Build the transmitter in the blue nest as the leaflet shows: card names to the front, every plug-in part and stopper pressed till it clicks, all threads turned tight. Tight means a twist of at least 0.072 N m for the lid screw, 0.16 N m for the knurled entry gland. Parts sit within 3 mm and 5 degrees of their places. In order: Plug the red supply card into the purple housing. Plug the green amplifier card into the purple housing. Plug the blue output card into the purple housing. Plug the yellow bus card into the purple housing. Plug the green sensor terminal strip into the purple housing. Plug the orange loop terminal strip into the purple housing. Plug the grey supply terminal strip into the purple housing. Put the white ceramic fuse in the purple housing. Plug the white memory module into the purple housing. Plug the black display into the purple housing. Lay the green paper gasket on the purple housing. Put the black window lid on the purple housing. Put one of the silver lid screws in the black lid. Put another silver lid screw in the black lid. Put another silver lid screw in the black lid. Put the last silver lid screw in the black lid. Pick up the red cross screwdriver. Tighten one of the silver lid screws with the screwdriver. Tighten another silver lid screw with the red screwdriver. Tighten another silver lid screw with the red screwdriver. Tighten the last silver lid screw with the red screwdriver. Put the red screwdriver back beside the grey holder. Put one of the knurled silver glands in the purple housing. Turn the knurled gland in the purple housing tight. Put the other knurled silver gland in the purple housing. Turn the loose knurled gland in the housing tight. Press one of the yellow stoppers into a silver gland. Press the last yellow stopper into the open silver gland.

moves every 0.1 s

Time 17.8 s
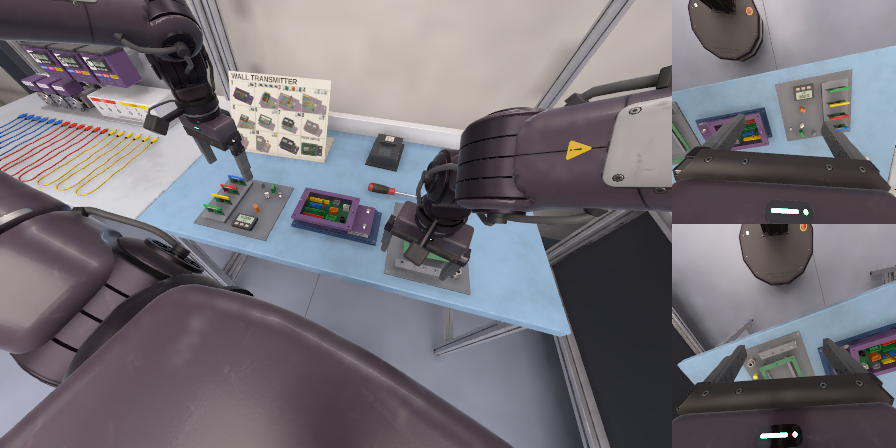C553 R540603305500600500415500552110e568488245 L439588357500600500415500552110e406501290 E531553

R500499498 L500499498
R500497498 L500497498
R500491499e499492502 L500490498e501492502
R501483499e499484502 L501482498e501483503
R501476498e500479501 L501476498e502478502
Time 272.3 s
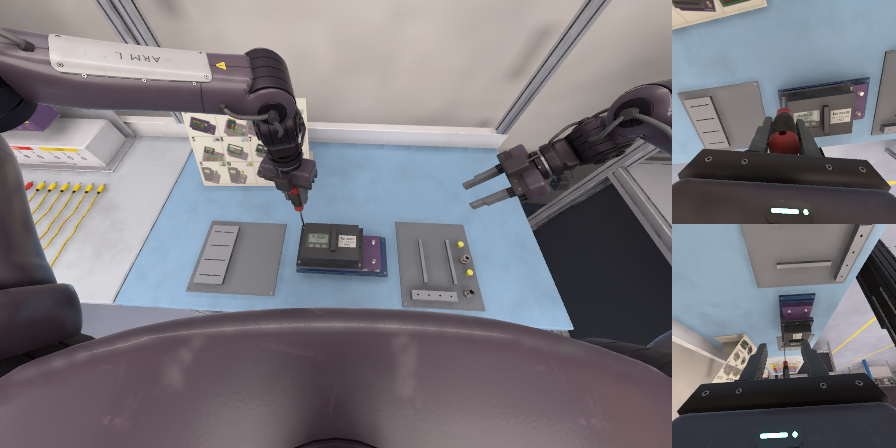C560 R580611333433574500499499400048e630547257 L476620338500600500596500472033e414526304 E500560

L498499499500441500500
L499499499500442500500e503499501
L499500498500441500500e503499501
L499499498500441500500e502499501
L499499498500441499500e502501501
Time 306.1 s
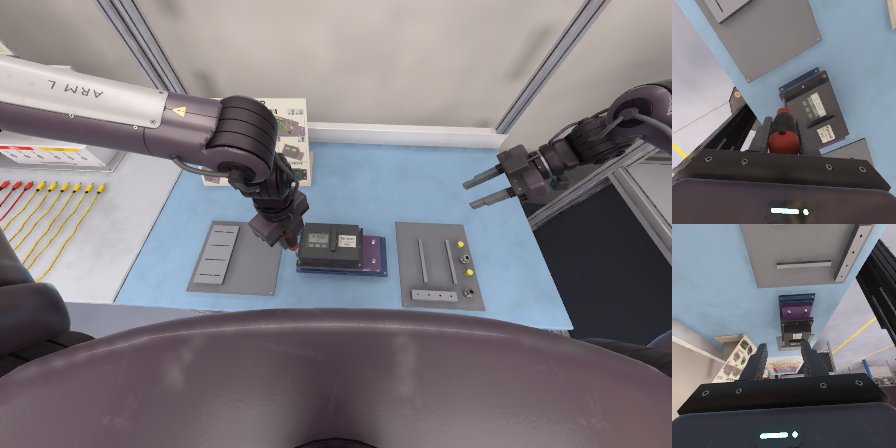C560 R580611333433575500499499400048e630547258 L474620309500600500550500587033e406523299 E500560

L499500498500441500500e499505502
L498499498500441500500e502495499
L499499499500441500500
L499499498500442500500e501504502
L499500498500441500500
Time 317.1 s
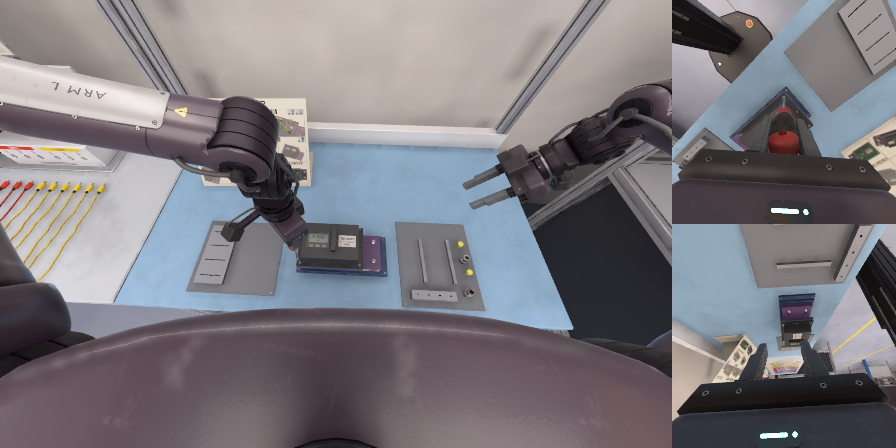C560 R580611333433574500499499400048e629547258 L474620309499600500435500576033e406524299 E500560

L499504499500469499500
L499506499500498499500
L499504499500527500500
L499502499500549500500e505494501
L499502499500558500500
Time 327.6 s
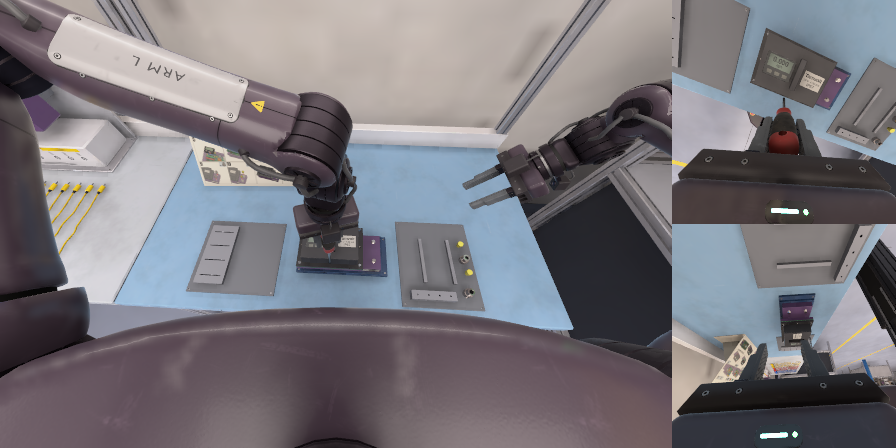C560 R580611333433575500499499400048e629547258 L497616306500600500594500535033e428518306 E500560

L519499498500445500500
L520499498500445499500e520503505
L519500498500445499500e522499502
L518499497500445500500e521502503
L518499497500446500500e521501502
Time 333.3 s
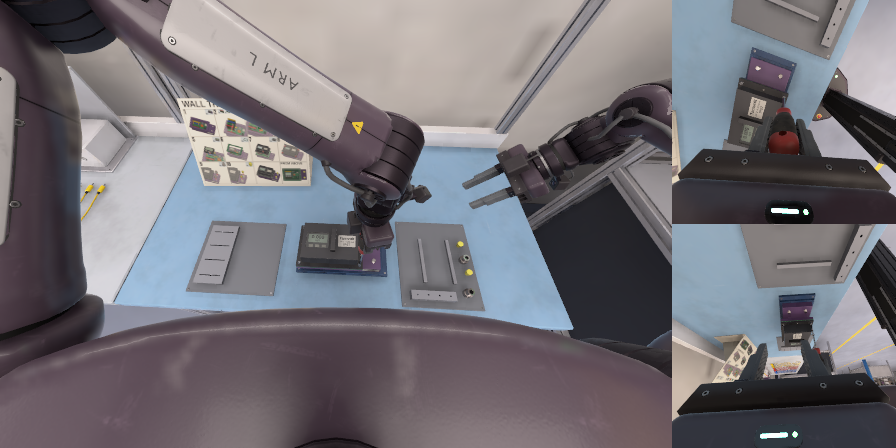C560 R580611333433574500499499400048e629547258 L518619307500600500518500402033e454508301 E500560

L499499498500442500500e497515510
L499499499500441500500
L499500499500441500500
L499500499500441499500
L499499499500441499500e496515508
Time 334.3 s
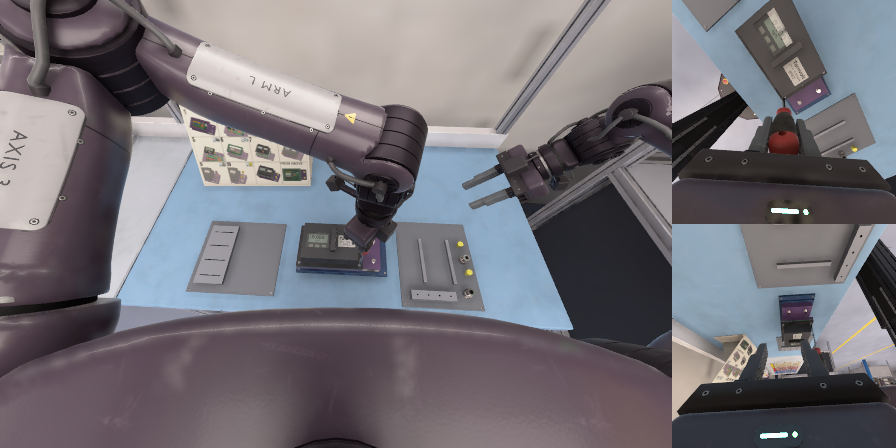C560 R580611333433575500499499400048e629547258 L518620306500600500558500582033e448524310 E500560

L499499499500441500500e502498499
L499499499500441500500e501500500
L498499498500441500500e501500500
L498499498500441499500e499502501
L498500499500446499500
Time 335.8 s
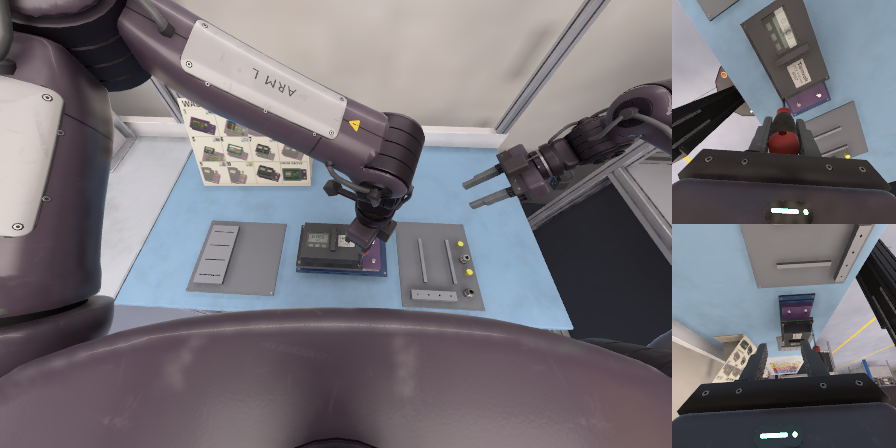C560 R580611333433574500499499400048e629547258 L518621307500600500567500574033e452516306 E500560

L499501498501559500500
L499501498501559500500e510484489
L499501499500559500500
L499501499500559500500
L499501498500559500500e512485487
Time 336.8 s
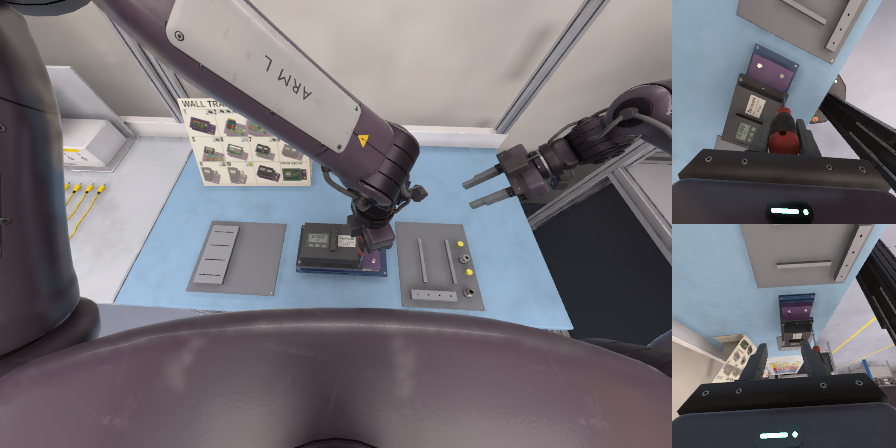C560 R580611334433574500499499400048e629547258 L518621307500600500527500404033e461500293 E500560

L499501499500559500500e503501499
L499501499500559500500e503501500
L499501499500559500500e501502503
L499501498500555500500e501502502
L499501498500534500500
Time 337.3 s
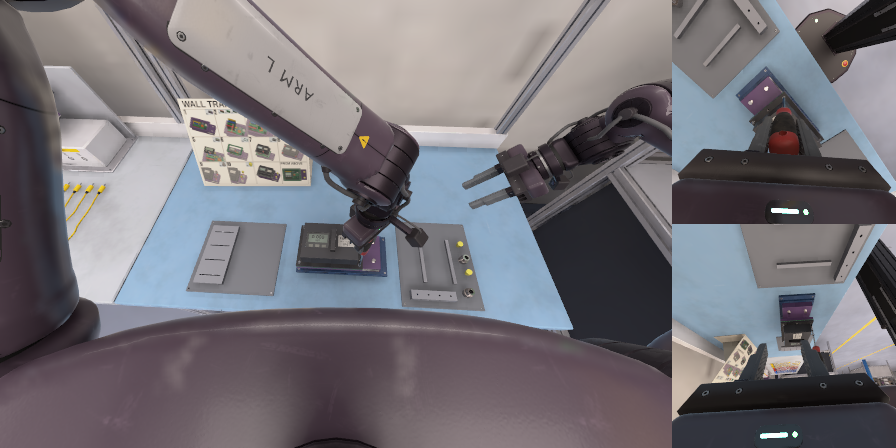C560 R580611334433574500499499400048e629547258 L518621307500600500426500433033e462499292 E500560

hold
hold
hold
L498497499500497499500
L498494499500490499500
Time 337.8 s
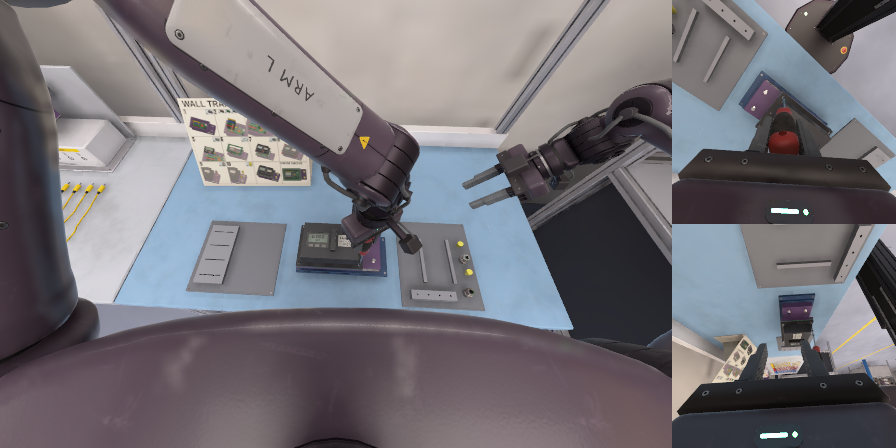C560 R580611333433574500499499400048e629547258 L518621307500600500414500449033e461499292 E500560

L499494499500470500500
L499497498500451500500
L499499498500443500500
L499499499500441500500
L499499499500441500500
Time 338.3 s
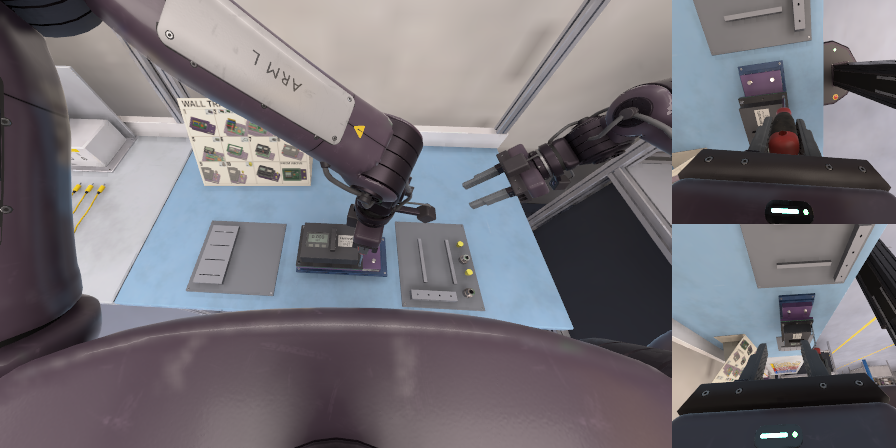C560 R580611333433575500499499400048e629547258 L518620306500600500484500401033e456504298 E500560

L499499499500441499500
L499499499501441500500e495515511
L499499499500441500500
L500500498500442500500
L499500498500441500500e497515509
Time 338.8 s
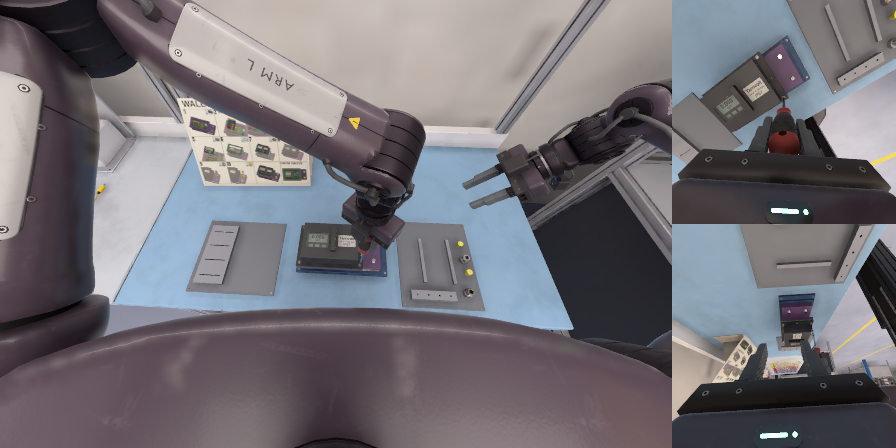C560 R580611333433575500499499400048e629547258 L518620306500600500582500443033e451513305 E500560

L499499499500441500500
L499499499500441500500
L499500499500442500500
L499499499501441500500e497516507
L499499498501441500500
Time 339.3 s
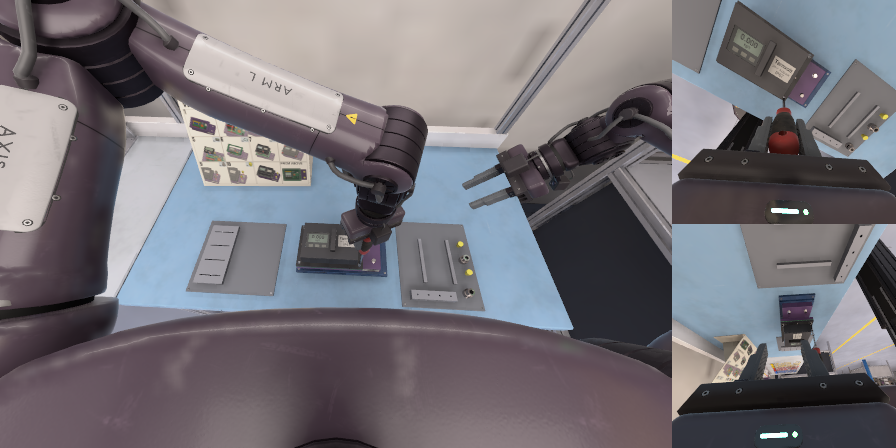C560 R580611333433575500499499400048e629547258 L518620307500600500587500549033e449522309 E500560

L499499498500441500500e500504502
L499500499500441500500e501501501
L499499499500442500500e502497499
L499499499500442499500e500501500
L498499499500441499500e500501500
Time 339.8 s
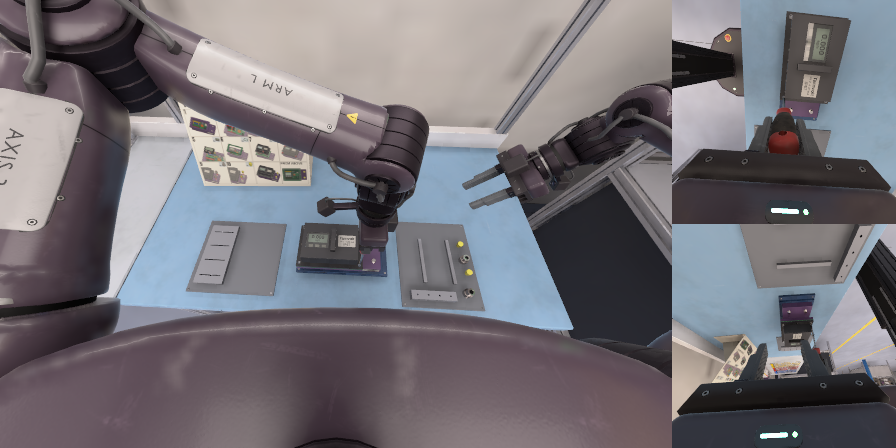C560 R580611333433574500499499400048e629547258 L518619307500600501494499600033e448524310 E500560

L498500498500441500500e501502501
L498500499500446500500
L499503499500469499500
L499506499500498500500
L499504499500527500500e506493497
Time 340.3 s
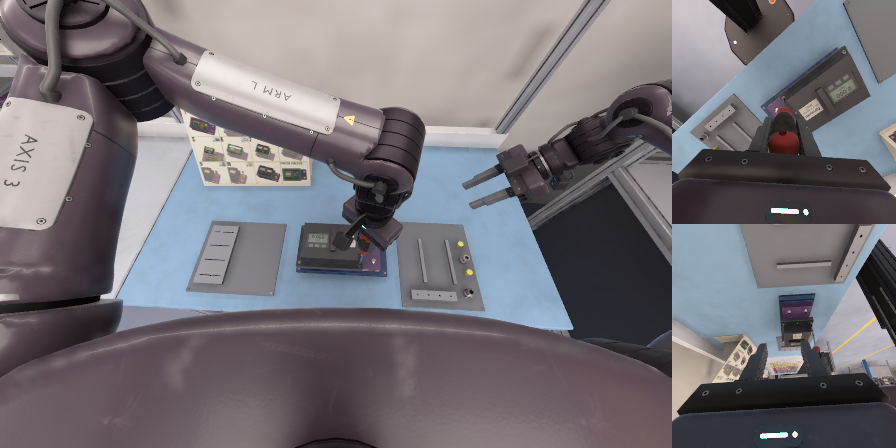C560 R580611333433575500499499400048e629547258 L518621307500600500432500574033e448527311 E500560

L499502499500548500500e506486495
L499501498500558500500
L499501498501560500500
L499501498500560500500
L499501499500559500500
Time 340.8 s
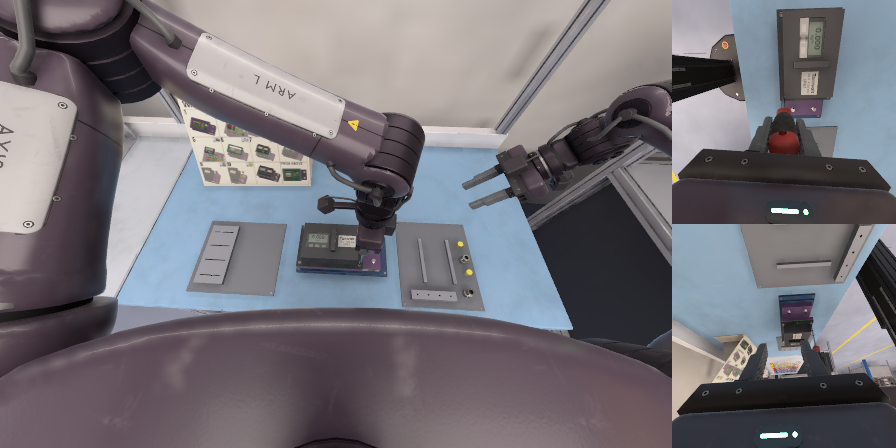C560 R580611333433574500499499400048e629547258 L518622307500600500517500599033e450519308 E500560

L499501498500559500500
L499501498501560500500
L499501498501560500500e509484490
L498501499500559500500
L499501499500559500500
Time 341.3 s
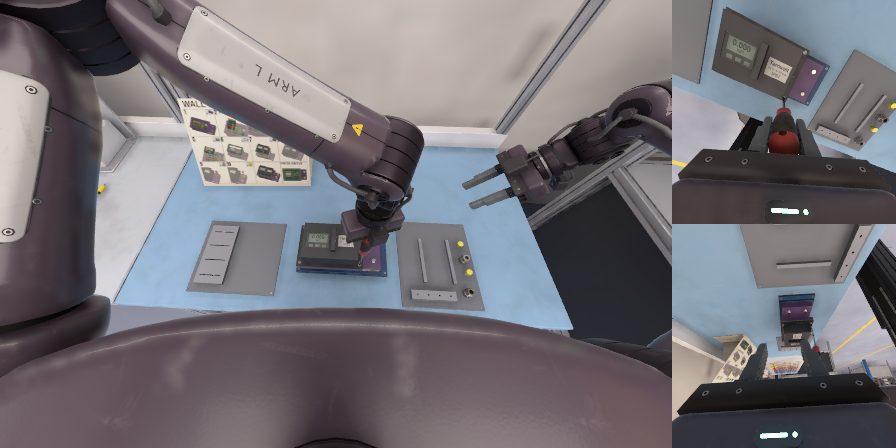C560 R580611333433575500499499400048e629547258 L518621307500600500596500527033e454511303 E500560

L499501498501560500500e511484488
L499501498501559500500
L499501498500559500500
L498501499500560500500e513486486
L498501499500560500500
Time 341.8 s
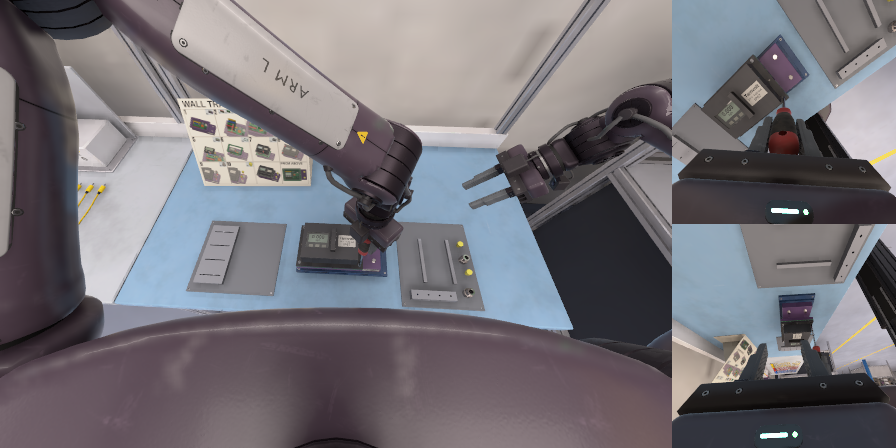C560 R580611333433574500499499400048e629547258 L518622307500600500558500419033e459503296 E500560

L498501498500560500500
L499501498501559500500e508495492
L499501498500559500500e503501499
L499501499500560500500e503501500
L498501499500560500500e501502502
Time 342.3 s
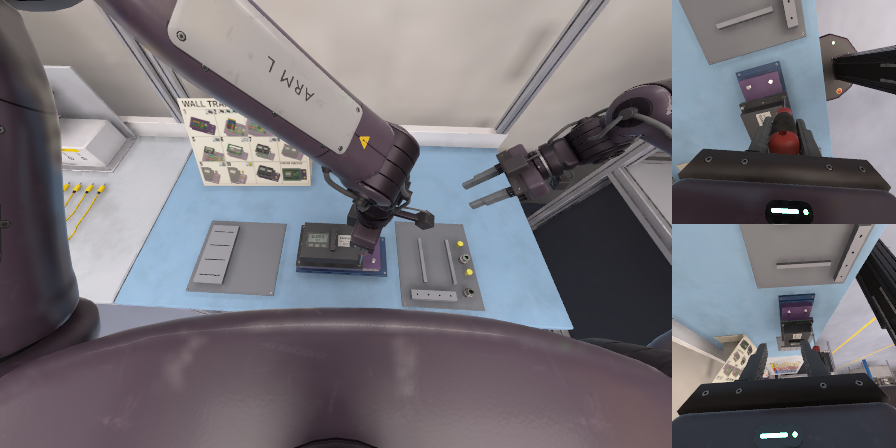C560 R580611334433574500499499400048e629547258 L518621307500600500462500408033e462499292 E500560

L499501499500555500500e500503503
L499501499500534500500
L499501498500512500500
hold
hold
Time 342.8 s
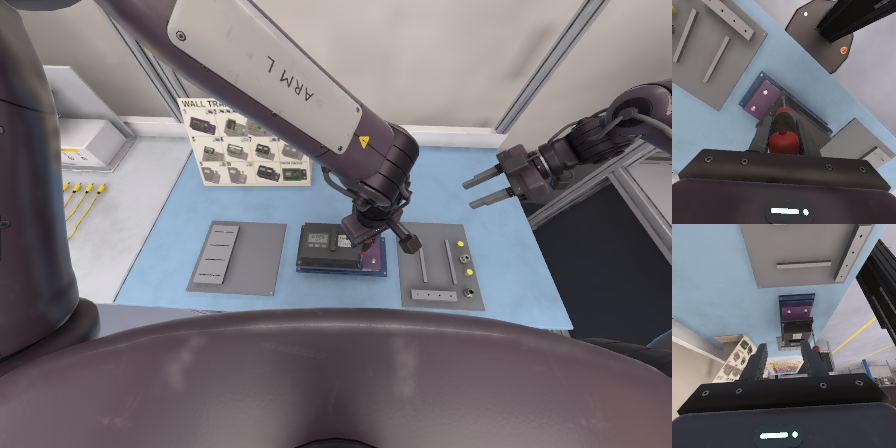C560 R580611333433575500499499400048e629547258 L518621307500600500414500449033e462499292 E500560

L499497499500497500500
L499493499500490499500
L499494498500470499500
L498497498500451500500
L498499499500443500500
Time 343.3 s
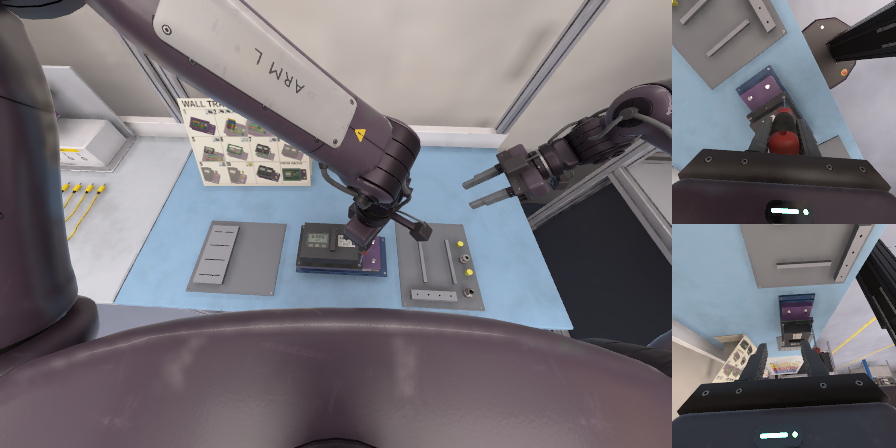C560 R580611333433575500499499400048e629547258 L518620306500600500443500418033e458501295 E500560

L499499499500442500500
L499500499500441500500
L499500499500441500500
L499499498500441500500
L499499498501441500500e496515510
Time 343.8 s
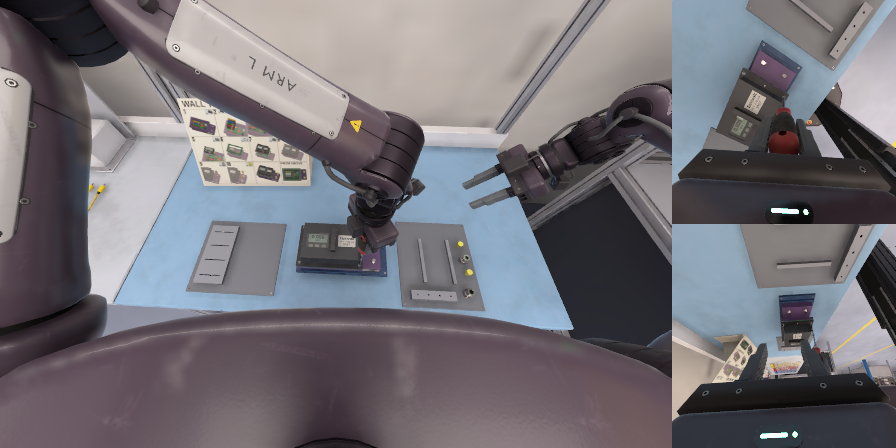C560 R580611333433574500499499400048e629547258 L518620306500600500549500413033e453511303 E500560

L499499499501441500500
L499499499500442500500
L499500499500441500500e496516509
L499500499500441500500
L499499499500442499500
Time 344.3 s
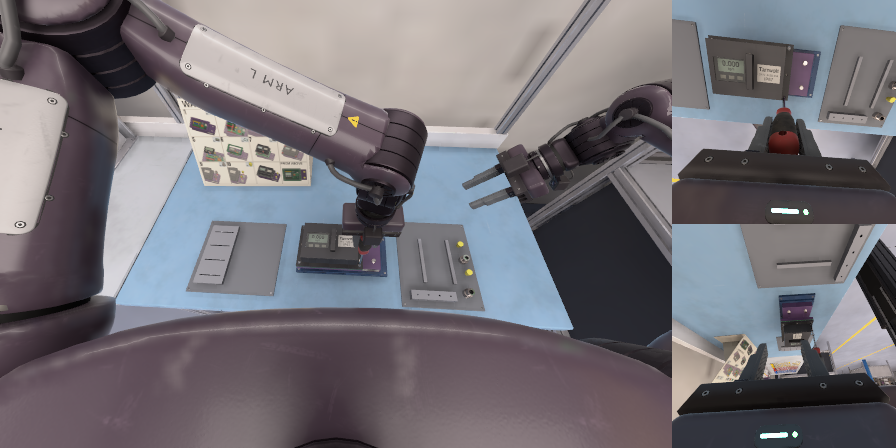C560 R580611333433574500499499400048e629547258 L518620307500600500600500507033e450519308 E500560

L499499498500442499500e497515506
L499499498500441500500
L499499499500441500500e502505502
L499500499500441500500e502500500
L499500498500441500500e502498499
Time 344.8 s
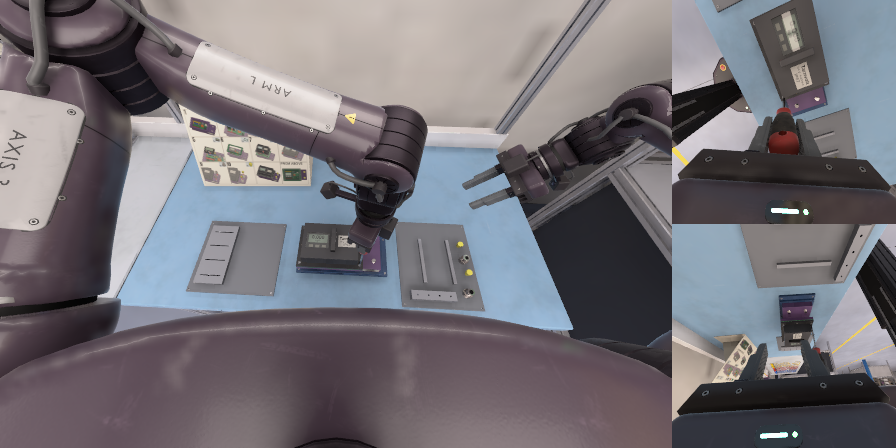C560 R580611333433574500499499400048e629547258 L518620307500600500548500588033e448524310 E500560

L499499498500441500500e501502501
L499499499500441500500e501499500
L499499499500441499500e501501500
L498500499500446499500
L498503499500470500500
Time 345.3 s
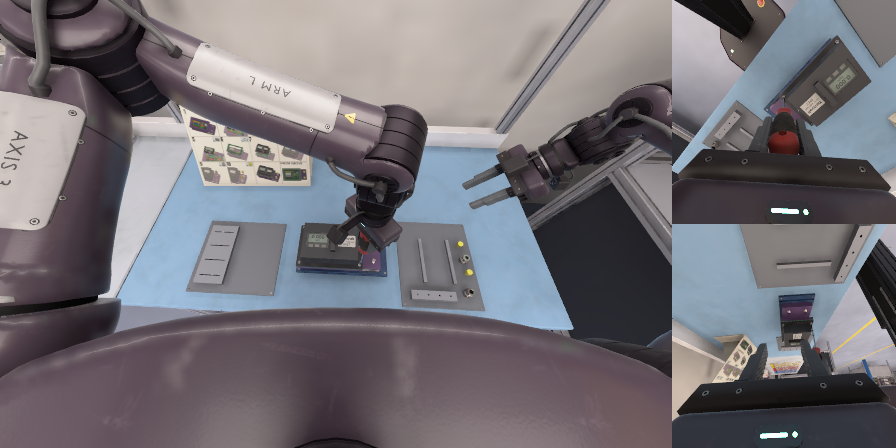C560 R580611333433574500499499400048e629547258 L518620307500600501435500576033e448525311 E500560

L499506499500498500500
L500504499500527500500
L499502499500548500500e506487495
L499501498500558500500
L499501498501560500500
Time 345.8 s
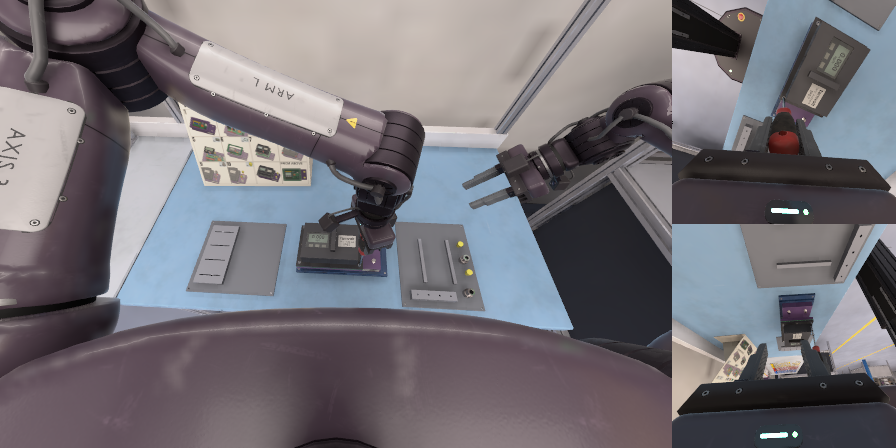C560 R580611333433574500499499400048e629547258 L518621307500600500483500599033e449522309 E500560

L499501498501559500500
L499501499500559500500
L499501499500559500500
L499501499500560500500
L499501498501560500500e509485491
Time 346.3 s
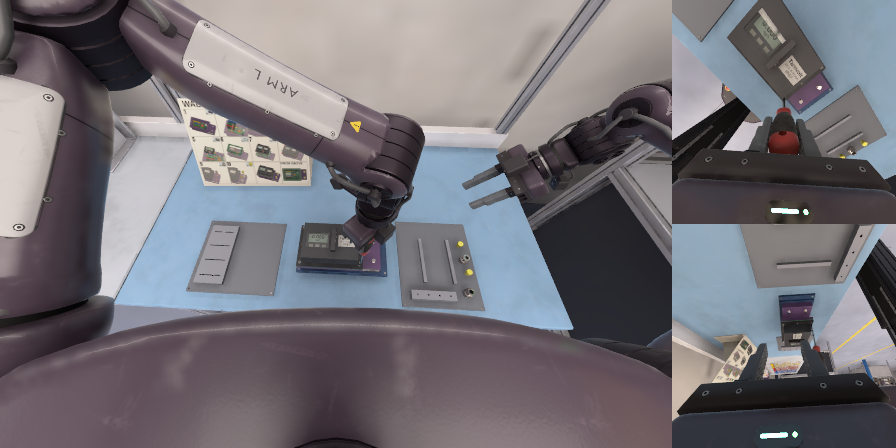C560 R580611333433575500499499400048e629547258 L518621307500600500582500558033e452515306 E500560

L498501498501559500500
L499501498501559500500e510484489
L499501499500560500500
L499501499500559500500
L498501498500559500500e512485487
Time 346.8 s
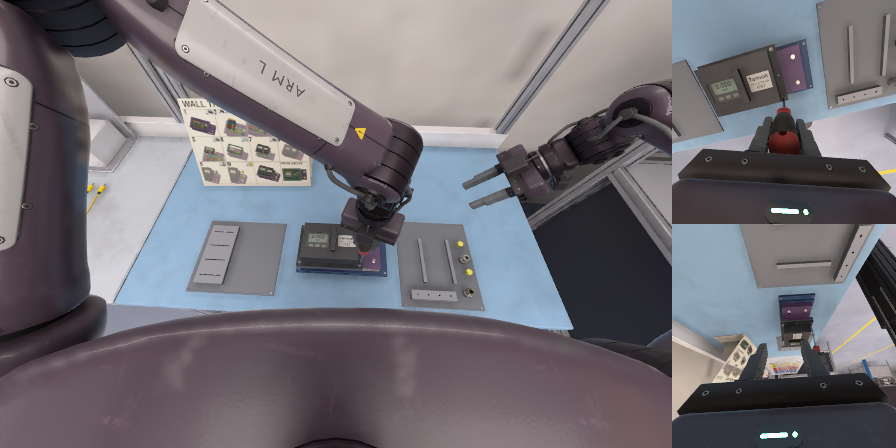C560 R580611333433574500499499400048e629547258 L518622307500600500588500452033e457507300 E500560

L498501498501559500500
L499501498501559500500
L499501499500559500500
L499501499500559500500e508494492
L499501499500560500500e503500498
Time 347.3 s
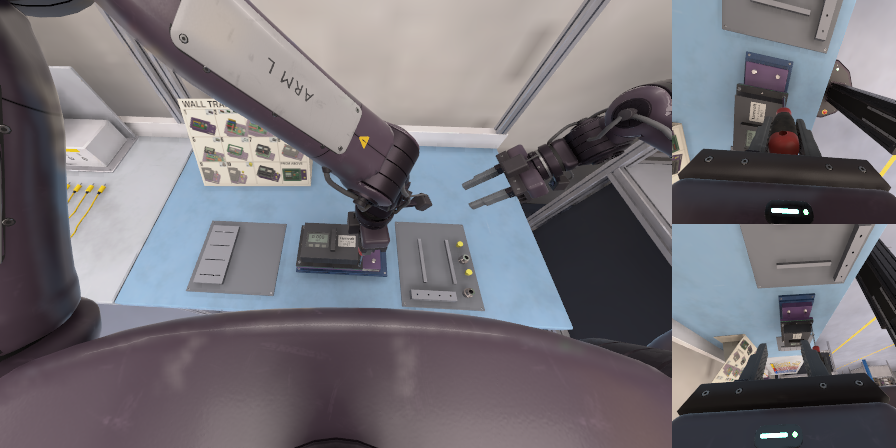C560 R580611334433574500499499400048e629547258 L518622307500600500494500400033e462500293 E500560

L499501499500559500500e502501500
L498501499500559500500e500502502
L498501498500555499500
L499501498500534500500
L499501498500512500500e503502501
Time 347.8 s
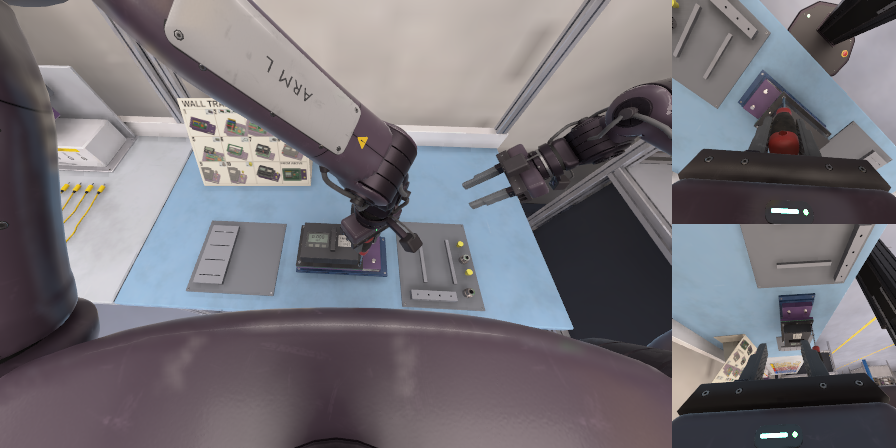C560 R580611333433575500499499400048e629547258 L518621307500600500415500447033e463499292 E500560

hold
hold
L499497499500497500500
L499493498500490500500
L499494498500470500500
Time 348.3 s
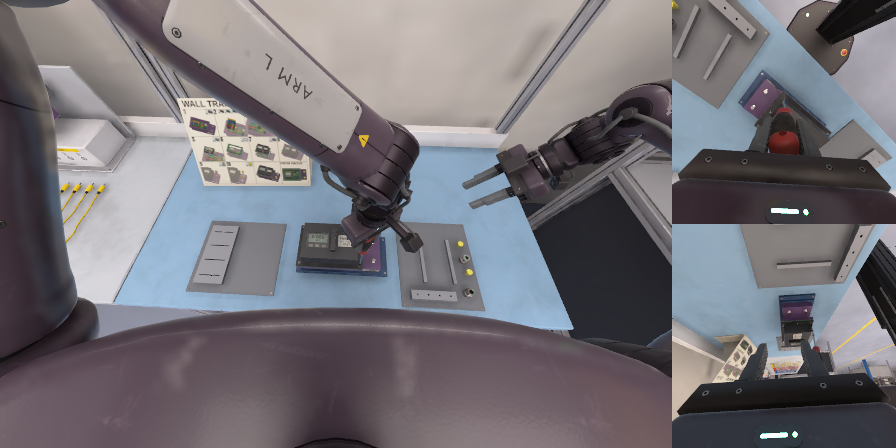C560 R580611333433574500499499400048e629547258 L518620307500600500417500444033e461499292 E500560

L499497498500451499500
L499499499500442499500
L498500499500441500500
L499500499500442500500e495514512
L500499499500441500500
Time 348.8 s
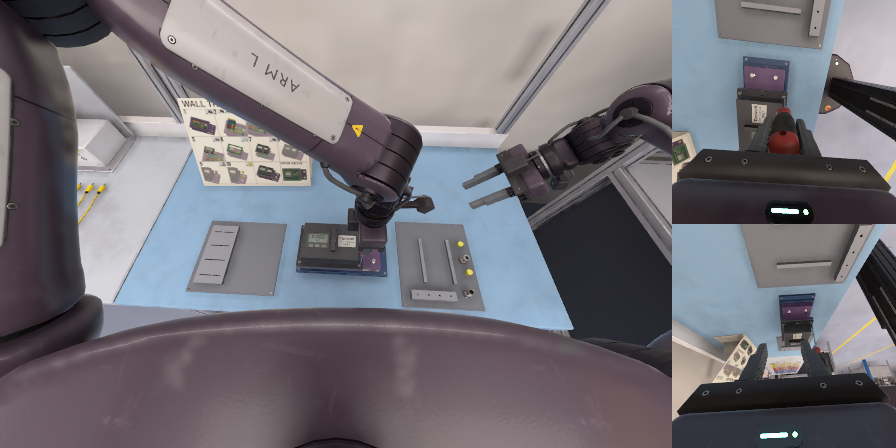C560 R580611333433575500499499400048e629547258 L518620306500600500506500400033e455506299 E500560

L500499498500441500500
L499499498501441500500
L498499499501441500500
L498499499500442500500e496515509
L499500499500441499500
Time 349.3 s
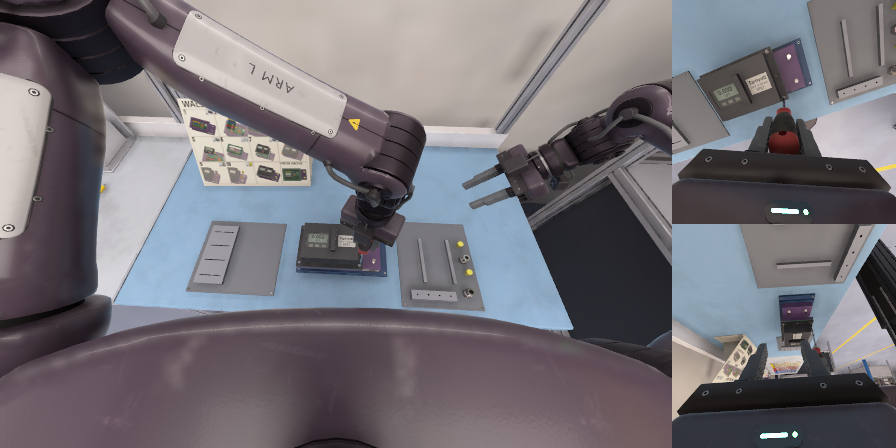C560 R580611333433575500499499400048e629547258 L518620306500600501593500462033e451515306 E500560

L500500499500441500500
L499499499500442500500e498516507
L499499499500442500500
L499499498500441500500e498514506
L499499498500441500500e500507503
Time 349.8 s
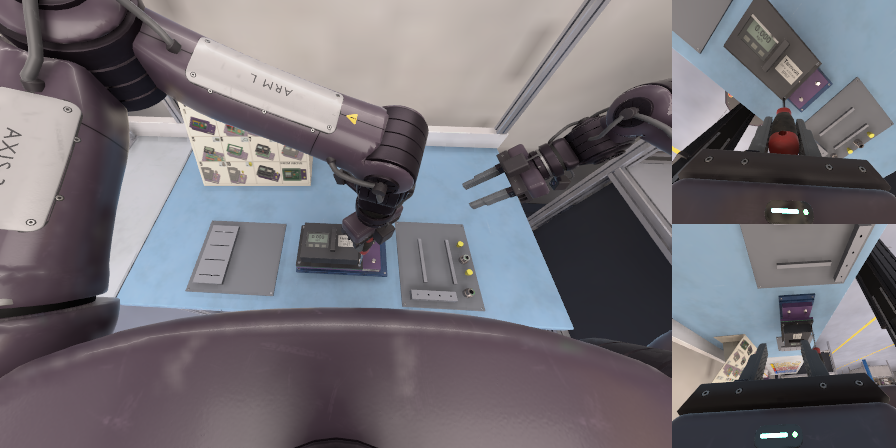C560 R580611333433574500499499400048e629547258 L518620306500600500574500567033e449523310 E500560

L499499499500441499500e500503501
L499500499500441499500e501500500
L498500499500441500500e502500500
L498499499500441500500e501503501
L499499498500441500500e501503501
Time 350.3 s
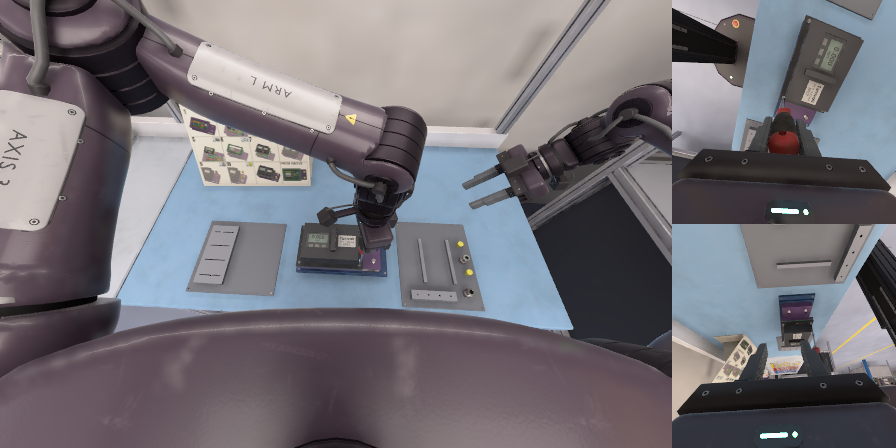C560 R580611333433574500499499400048e629547258 L518620307500600500472500596033e448524310 E500560

L499500498500446500500e502503501
L499503499500469500500
L499506499500498499500
L499504499500527500500
L499502498500548500500
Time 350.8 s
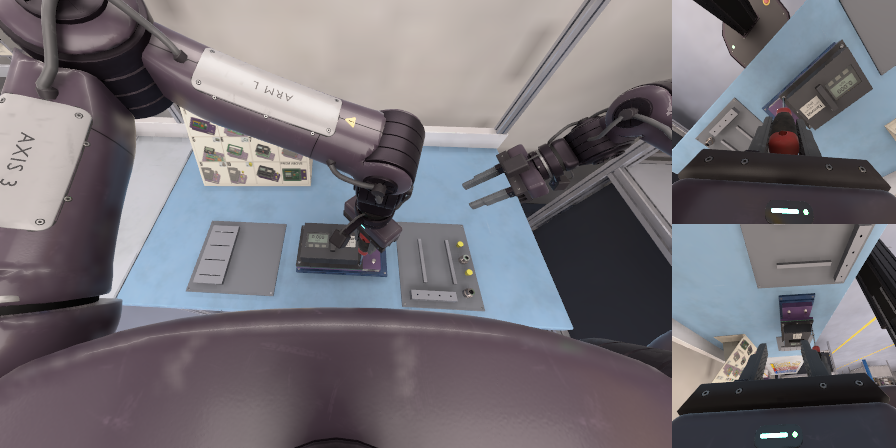C560 R580611333433575500499499400048e629547258 L518621307500600500437500577033e449525310 E500560

L499501498500558500500
L499501498500560500500
L499501499500560500500
L498501498500559500500
L498501498501559500500e508484491
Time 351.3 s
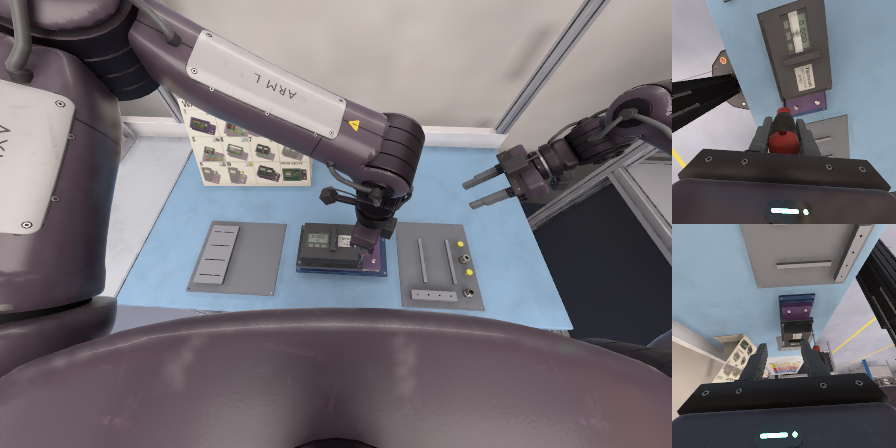C560 R580611333433574500499499400048e629547258 L518622307500600500539500592033e451518308 E500560

L499501498501559500500
L499501499500559500500
L499501499500559500500e511485490
L499501499500559500500
L499501498501560500500
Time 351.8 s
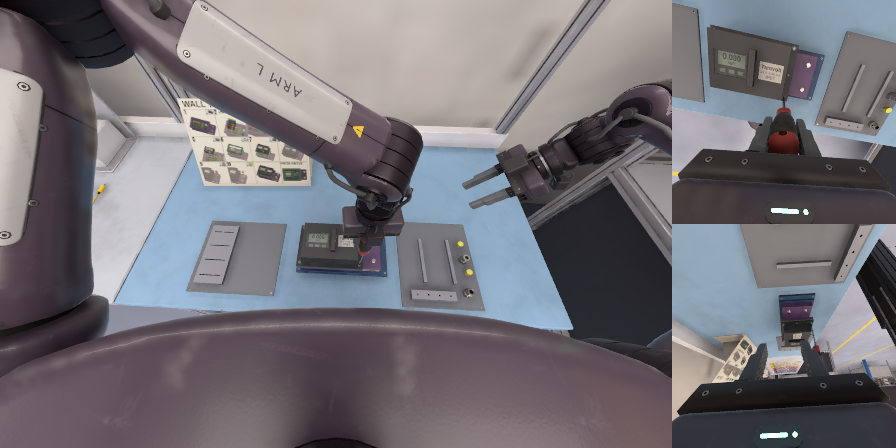C560 R580611333433574500499499400048e629547258 L518622307500600500600500494033e455509302 E500560

L499501498501559500500e512485487
L499501498501559500500
L499501499500559500500
L499501499500560500500e513487485
L498501499500559500500e509491490
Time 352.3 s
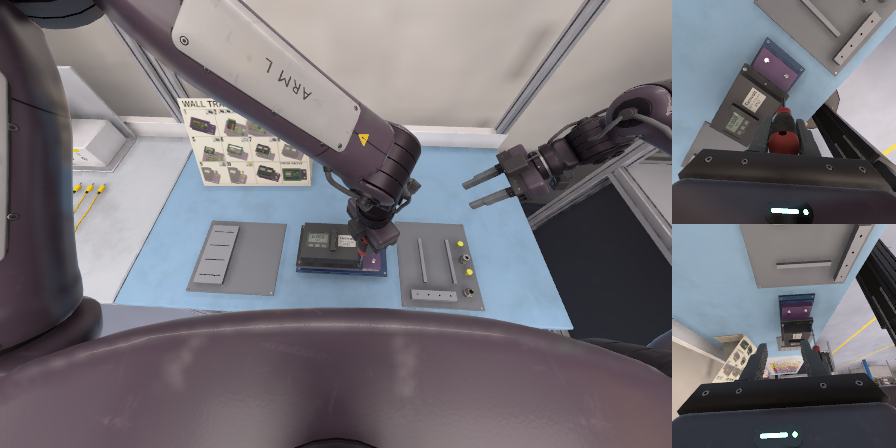C560 R580611333433575500499499400048e629547258 L518622307500600500538500407033e461501294 E500560

L498501498500559500500
L499501499500559500500e504499498
L499501499500559500500e500504503
L499501499500559500500e499504504
L498501499500555500500e499504505
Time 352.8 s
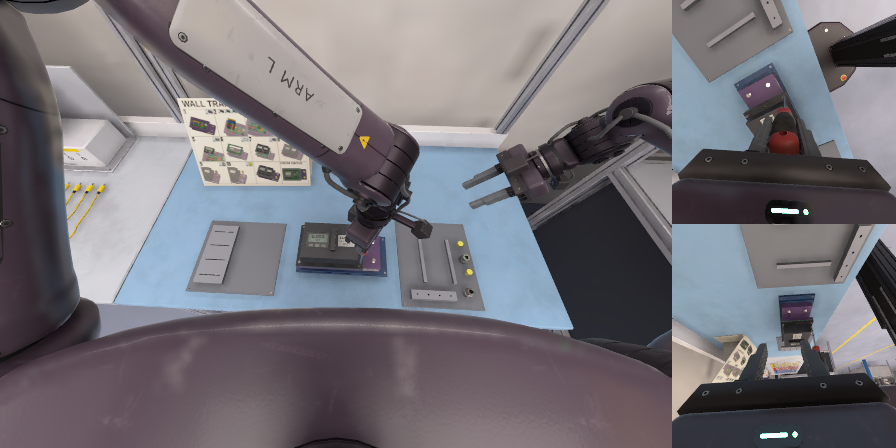C560 R580611334433574500499499400048e629547258 L518622307500600500442500418033e462500293 E500560

L498501498500534499500
L499501498500512500500
hold
L499501499500500500500
hold
